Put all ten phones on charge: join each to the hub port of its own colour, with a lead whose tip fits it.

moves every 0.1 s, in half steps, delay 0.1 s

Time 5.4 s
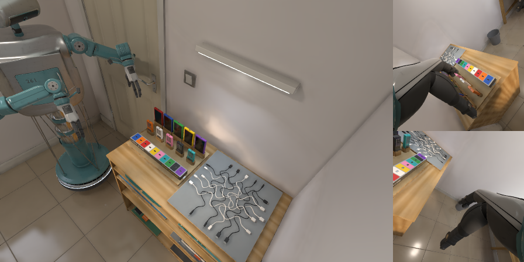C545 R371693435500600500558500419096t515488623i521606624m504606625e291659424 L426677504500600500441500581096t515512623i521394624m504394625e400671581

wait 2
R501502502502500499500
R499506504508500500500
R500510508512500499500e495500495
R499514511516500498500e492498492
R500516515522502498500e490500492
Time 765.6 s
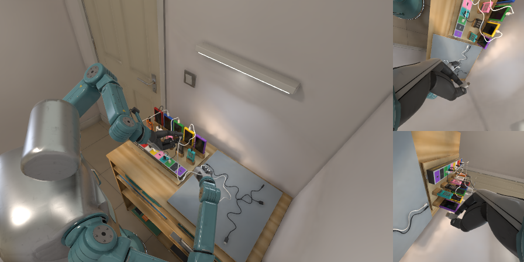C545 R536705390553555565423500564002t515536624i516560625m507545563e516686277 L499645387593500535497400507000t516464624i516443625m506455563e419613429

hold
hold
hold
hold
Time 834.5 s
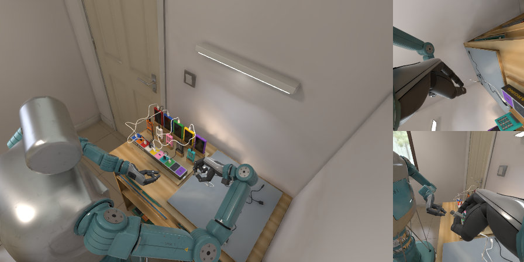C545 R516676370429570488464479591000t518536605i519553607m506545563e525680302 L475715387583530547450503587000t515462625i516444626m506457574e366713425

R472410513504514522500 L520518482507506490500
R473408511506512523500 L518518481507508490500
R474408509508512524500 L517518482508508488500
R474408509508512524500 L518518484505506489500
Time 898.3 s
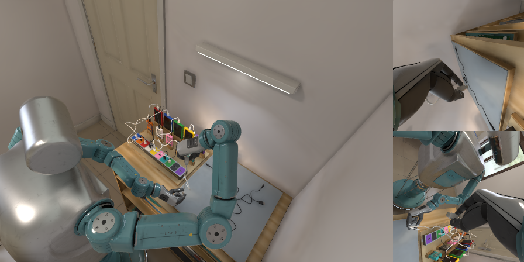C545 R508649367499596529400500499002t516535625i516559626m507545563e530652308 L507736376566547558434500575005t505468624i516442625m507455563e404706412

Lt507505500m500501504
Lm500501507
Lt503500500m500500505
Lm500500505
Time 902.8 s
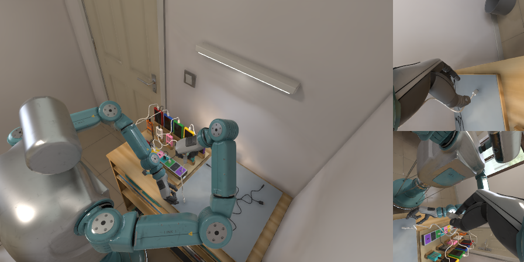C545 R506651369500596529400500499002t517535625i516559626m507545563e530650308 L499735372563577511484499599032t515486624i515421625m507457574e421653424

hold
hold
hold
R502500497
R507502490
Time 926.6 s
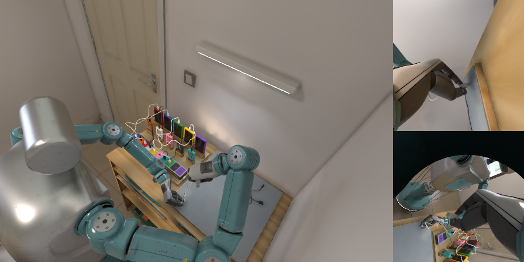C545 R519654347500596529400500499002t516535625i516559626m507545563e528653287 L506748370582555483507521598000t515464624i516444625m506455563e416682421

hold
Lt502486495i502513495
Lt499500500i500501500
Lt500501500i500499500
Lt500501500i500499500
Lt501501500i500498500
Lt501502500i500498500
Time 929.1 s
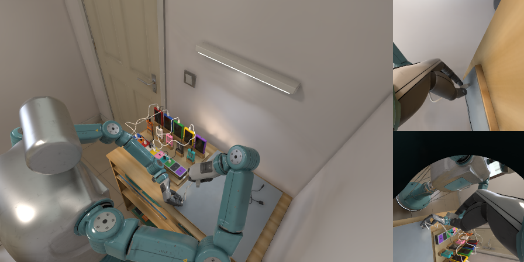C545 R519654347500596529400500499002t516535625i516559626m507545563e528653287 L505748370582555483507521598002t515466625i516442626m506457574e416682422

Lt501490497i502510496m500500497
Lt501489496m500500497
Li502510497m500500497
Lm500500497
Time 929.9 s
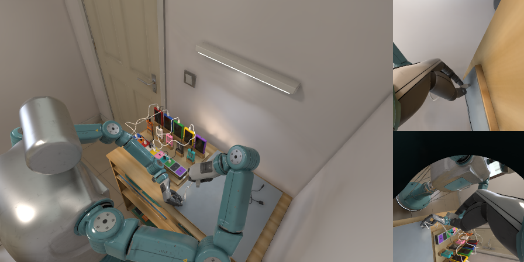C545 R519654347500596529400500499002t516535625i516559626m507545563e528653287 L505748370582555483507521598000t515464624i517442626m507456568e416682422

Lt500501500i500499500m500500502
Lt500501500i500498500
Lt500502500i500498500
Lt500503500i499497500
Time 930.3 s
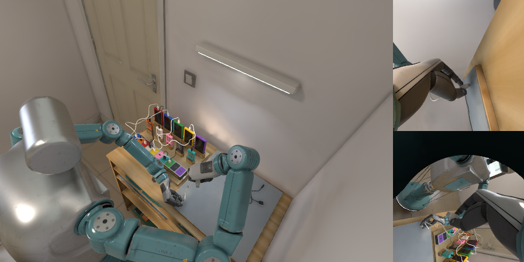C545 R519654347500596529400500499002t517535625i516559626m507545563e528653287 L505748370582555483507521598003t515466624i516441626m507456570e416682422

Lt500504500i499497500
Lt500502500i499496500m500500502
Lt501501500
Lt501501500m500501503
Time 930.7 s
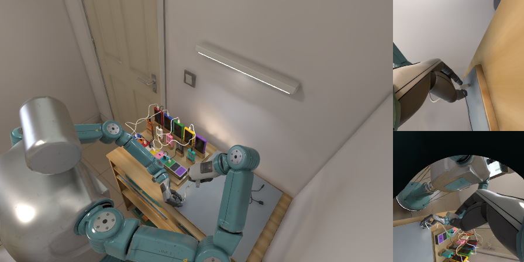C545 R519654347500596529400500499002t517535625i516559626m507545563e528653287 L505748370582555483507521598008t515470624i516437626m507456570e416682422

L501500498m500500502e498506499
L504502498t500501500m500500502e498510496
Rt502525490 L504502501e501508496
Le501504498
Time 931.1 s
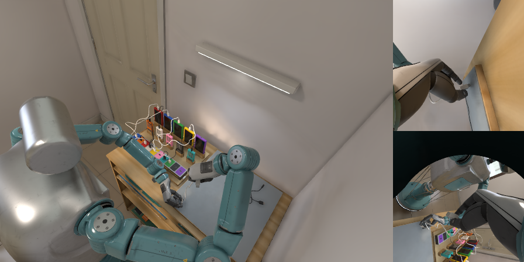C545 R519654347500596529400500499002t517535625i516559626m507545563e528653287 L506748370582555483507521598009t515470624i515435626m507456573e415683422

hold
hold
hold
Lt500496500i501507499
hold
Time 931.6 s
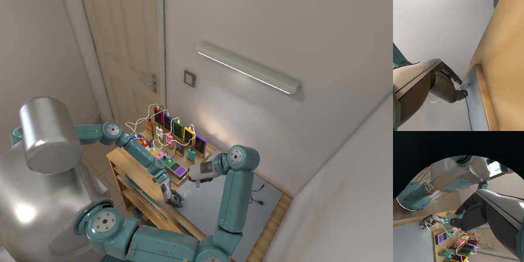C545 R519654347500596529400500499002t517535625i516559626m507545563e528653287 L506748370582555483507521598010t515470624i515435626m507457574e415684422

Lt500496500
Lt500496500i500504500
Lt500499500i500502500
Lt500498499i500502499
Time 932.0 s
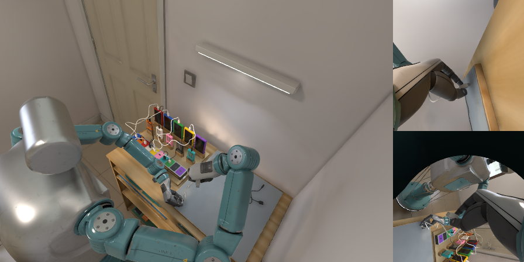C545 R519654347500596529400500499002t517535625i516559626m507545563e528653287 L506748370582555483507521598002t515466624i516442626m507456574e415684422

Lt500494498i501506498m500500498
Lt501490497i502508497m500500497
Lt501491497i501508497m500500497
Lt501491497i501509497m500500497
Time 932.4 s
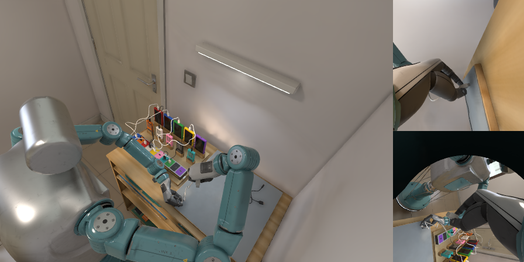C545 R519654347500596529400500499002t517535625i516559626m507545563e528653287 L506748370582555483507521598001t515465624i517443625m507456571e415684422

Lm500500497
Lm500500497
Lm500500497
hold
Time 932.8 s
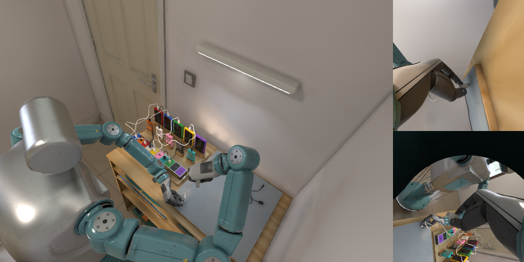C545 R519654347500596529400500499002t517535625i516559626m507545563e528653287 L506748370582555483507521598001t515465624i516443625m507456568e415684422

Lt501491498m500500497
L500498500500498500500t502483494i503516493m500500497
L500496500502494501500t502476491i504523490
L499490502504486501500i504523489m500499498e480510518
L498484503506478499500e466518525
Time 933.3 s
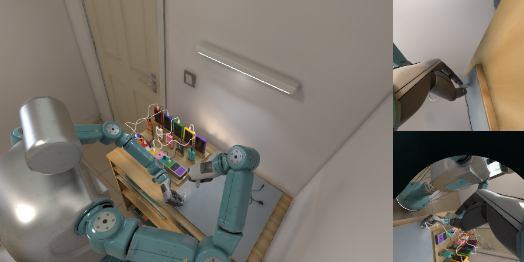C545 R519654347500596529400500499002t517535625i516559626m507545563e528653287 L506748370582556484505520598000t515465624i517444625m507456564e415683422

L498478506509472497500t504477490e462526525
L498474506511468498500
L498472506511464498500
L498472506512464496500
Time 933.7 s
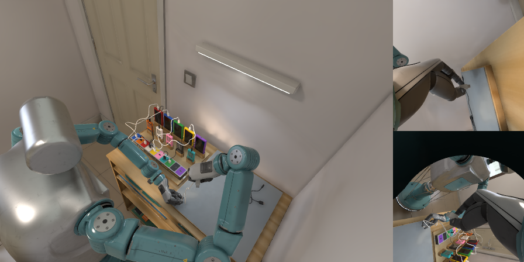C545 R519654347499596529400500499002t517535625i516559626m507545563e528653287 L506743372583555504486514598000t513464623i519444625m507455563e407688427

L498474506512464496500t507478491i502523489
Rt501525490 L500474507511464498500
L499474509511462498500
L499472509511464498500
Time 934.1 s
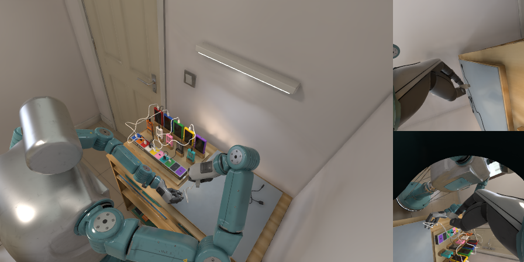C545 R519654347499596529400500499002t516535625i516559626m507545563e528653287 L505737375579552533458506590000t514464624i517444625m507455563e400702422

L494464513510468500500
L489452519506474502500
L483438529501480506500
L476424539497488508500e506458541
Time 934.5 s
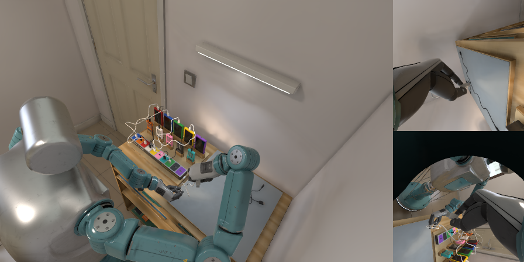C545 R519654347500596529400500499002t516535625i516559626m507545563e528653287 L503728379569550552439501579000t516464624i516444625m507455563e401703420

L471414543494494508500e502442554
L469408546493496510500
L468412544492496512500
L471424539493498510500
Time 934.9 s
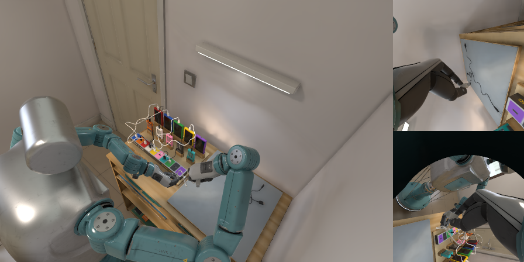C545 R519654348499596529400500499002t516535625i516559626m507545563e528653287 L497712387564555554436500577000t516464624i516444625m507455563e400693429

L481444528494498505500
L488462518495498504500
L493480510
hold
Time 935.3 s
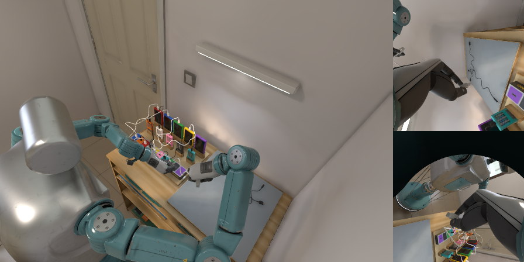C545 R519654348500596529400500499002t516535625i516559626m507545563e528653287 L492699393560561552434500576000t516464624i516444625m507455563e399685436

hold
R504502508503502499500 L505498506
R509504518506504499500 L510494514500498500500
R515510535509508497500 L517488528
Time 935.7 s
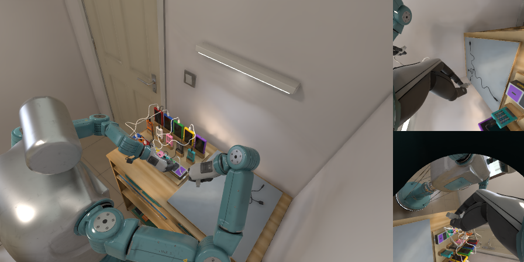C545 R519654348500595530400500499002t516535625i516559626m507545563e528653287 L492698394560561552434500575000t516464624i516444625m507455563e399684436

R521514548516514494500 L524484540503496499500
R527518564522518493500 L532480553503494499500
R532520575526520491500 L537476559501494498500
R537522581527524489500 L541474564502494497500
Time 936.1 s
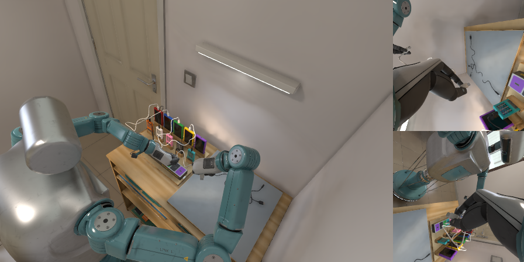C545 R524657358506592540400503509002t515535625i516559626m507545563e529655289 L497695402558560554432499574000t516464624i516444625m507455563e399681438

R538522584528524490500 L540472566502494497500
R536524585528524490500e500518507 L540472566502494497500
R536524585528524490500e500516507 L540472566502494497500
R536524585529524489500 L540472566504494498500
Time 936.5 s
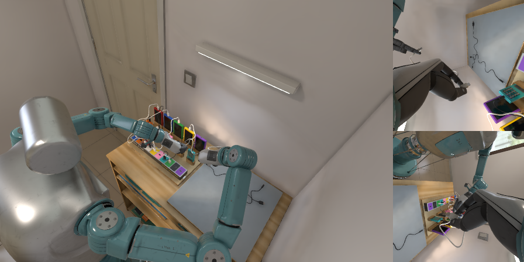C545 R533662379522580556405506529002t515535625i516559626m507545563e529659293 L507688418557558558429500570000t516464624i516444625m507455563e401674439

R536524585529524489500 L542472567503494499500
R536524585529524489500 L542472567501494498500
R536524585528524490500 L540474566502494497500
R535526584528524490500 L539476563502494497500
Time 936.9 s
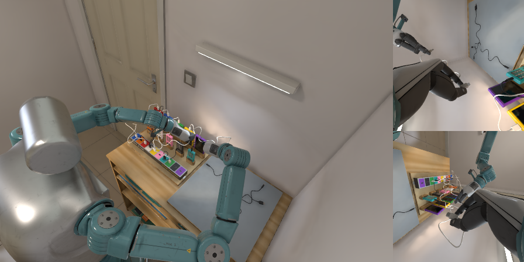C545 R540666395537567564411506544002t515535625i516559626m507545563e529663296 L515683431555557561426499567000t517464624i516444625m507455563e405669438

R533530580528522490500 L538484562504494498500
R526538566527518489500 L537504556505494496500
R520548550524514490500e493534507 L532524549506496495500t501477490
R512558532521510490500e492534494 L526552540504498493500
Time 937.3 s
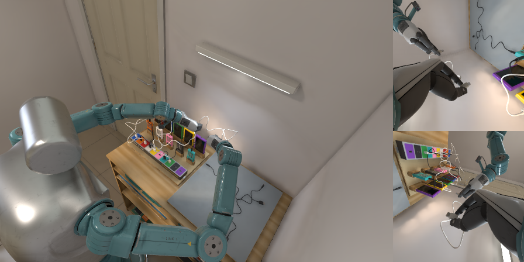C545 R548672412551551569419502558002t515535625i516559626m507545563e528670302 L523680444553555565423499564000t517464624i516444625m507455563e410665435

R506568519518506491500 L521570529504500493500
R502574508515502488500 L515578520505500496500
R499574502515500488500 L511574512505500496500
R498566499511500491500 L506562509
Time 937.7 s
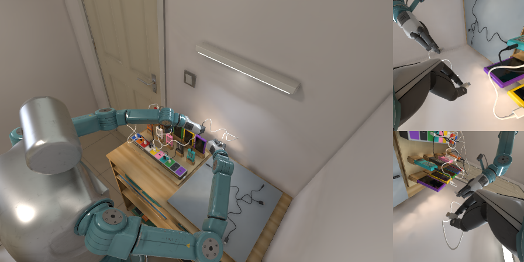C545 R550685417558537572422500563002t515535625i516559626m507545563e526678300 L528693451555550567422500563000t517464624i516444625m507455563e413670431

R499556497510500492500t503525490 L502548504e502510494
R498538499506500495500 L500530500e500496500
R500524500502500497500 L500516500
R500510500501500498500 L500506500
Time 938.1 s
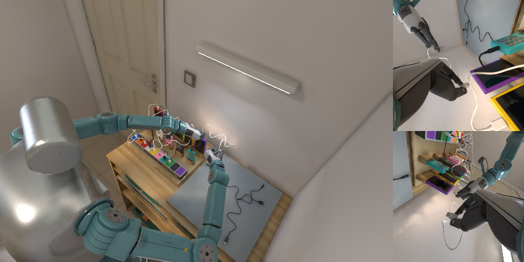C545 R550697417560529575422500563002t516535625i516559626m507545563e523685298 L529704452555549568422500563000t517464624i516444625m507455563e413674429

hold
hold
hold
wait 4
Lt500477491
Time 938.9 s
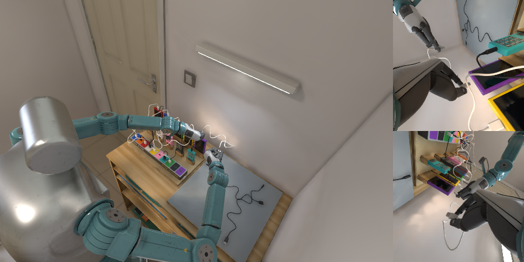C545 R550698417560528575422500563002t516535625i516559626m507545563e523686298 L529705452555549568422500563000t517464624i516444625m507455563e413673429

hold
hold
hold
hold
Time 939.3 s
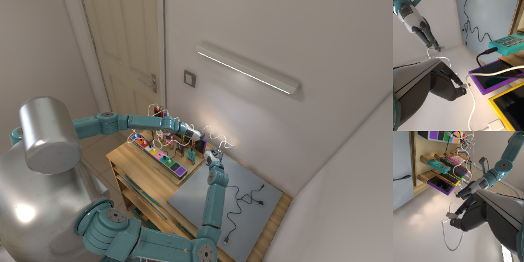C545 R550698417560528575422500563002t516535625i516559626m507545563e523686298 L529705452555549568422500563000t515464624i516444625m507455563e413673429

R499500502
hold
L499504502498500499500t504477490
L499512502495500497500
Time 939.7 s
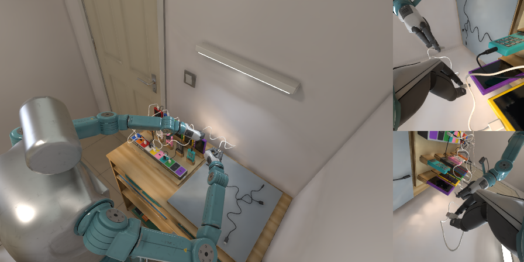C545 R550698417560528575422500563002t516535625i516559626m507545563e523686298 L529705452555549567422500563000t514464624i516444625m507455563e413673429

L499518502495500494500
L500516500
L500510500498500496500
L497504501495500494500
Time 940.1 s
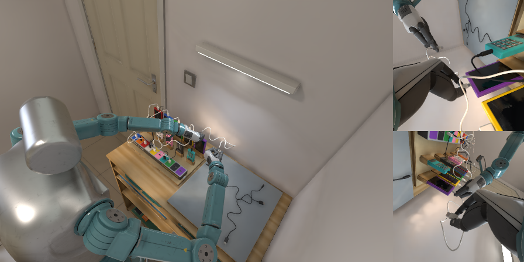C545 R550698417560528575422500563002t516535625i516559626m507545563e523686298 L528708453557549566423505563000t515464624i516444625m507455563e413676429

L496504502495500494500
L499502502t503476490
hold
hold
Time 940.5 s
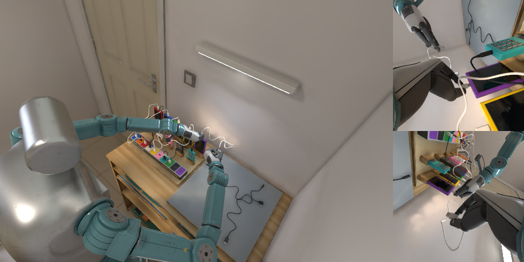C545 R550698417560528575422500563002t516535625i516559626m507545563e523686298 L528708453558549565423509563000t514464624i516444625m507455563e412677429

hold
hold
L502502497497486498500
L505502496496478495500e507530478
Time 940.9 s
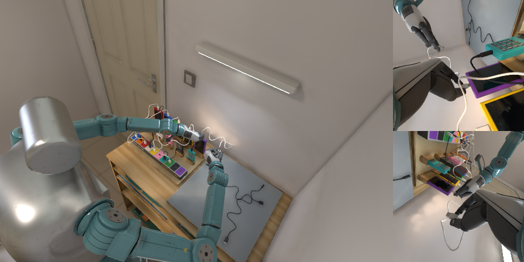C545 R550698417560528575422500563002t516535625i516559626m507545563e523686298 L528708453556549566421510560000t514464623i516444625m507455563e412679428

L504502498498494499500
L503500499502516504500
L498500503504524505500e498456521
L497500505504522505500
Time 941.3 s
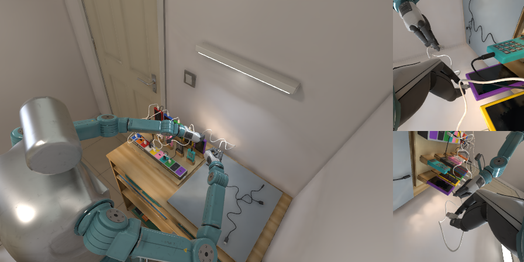C545 R550698417560528575422500563002t516535625i516559626m507545563e523686298 L529708452558550565422509562000t512464623i516444625m507455563e413677428

L498500503504520505500
L498500503502508501500
R500500500 L499500497498494499500
L499502494497486498500
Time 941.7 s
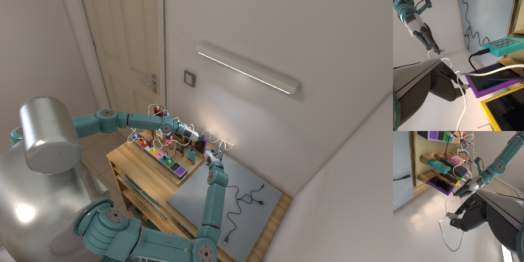C545 R550698417560528575422500563002t516535625i516559626m507545563e523686298 L529709453563549560428506569000t512464623i516444625m507455563e413671430

L501500496496484495500
L500498500
L501498503498496499500
hold
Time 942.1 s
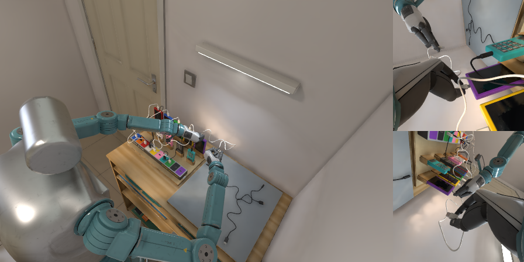C545 R550698417560528575422500563002t516535625i516559626m507545563e523686298 L528708452558549565423509563000t512464623i516444625m507455563e412674430

L500500500
hold
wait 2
L498500499492500490500
L498502499485500483500
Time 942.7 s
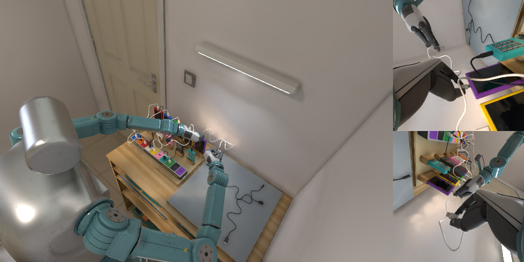C545 R550698417560528575422500563002t516535625i516559626m507545563e523686298 L528708452558550564423509563000t512464623i516444625m507455563e412674430

L497504501485500483500
L500504500489500488500
L500504500495500494500
hold
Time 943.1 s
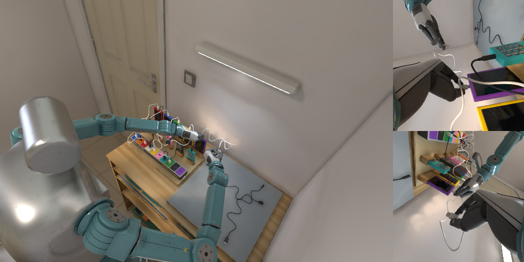C545 R550698417560528575422500563002t516535625i516559626m507545563e523686298 L528709452564549560425524561000t511464623i516444625m507455563e410678431

hold
L500504500496500495500
L499504502491500492500
L499506502490500490500
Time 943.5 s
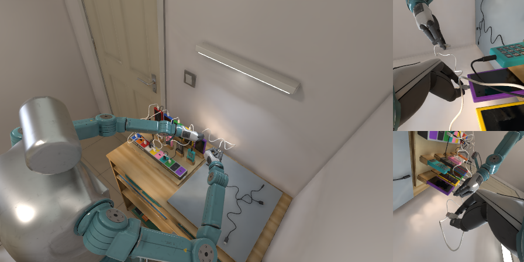C545 R550698417560528575422500563002t516535625i516559626m507545563e523686298 L528709452565548559425526561000t511463623i516444625m507455563e409679430

L499508502493500493500
L500508500
hold
hold
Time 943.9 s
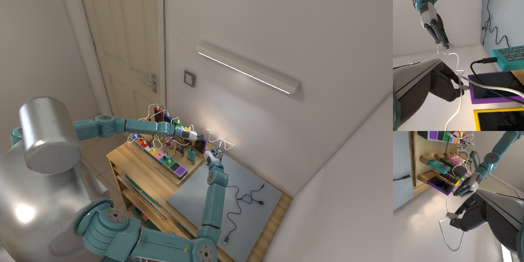C545 R550698417560528575422500563002t516535625i516559626m507545563e523686298 L528709452568547556427533559000t509463623i516444625m507455563e409680430

hold
L499500502504500505500
L500496500509500511500t508480493i503521491
L501494498515500520500t508482494i503519492
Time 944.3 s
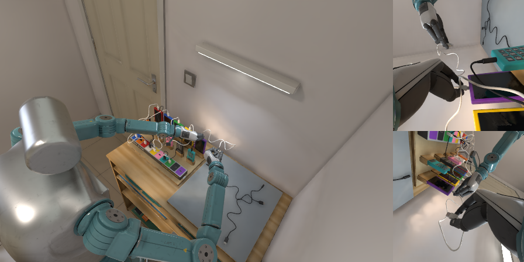C545 R550698417560528575422500563002t516535625i516559626m507545563e523686298 L528709452567548557426532560000t509463623i516444625m507455563e409680430

L502492497521500526500t507483494i502518492
L503492499522500525500t507484495i500517493e519452501
L503496499516500518500t506484495e518458498
L500498500509500511500t506485495i498515494
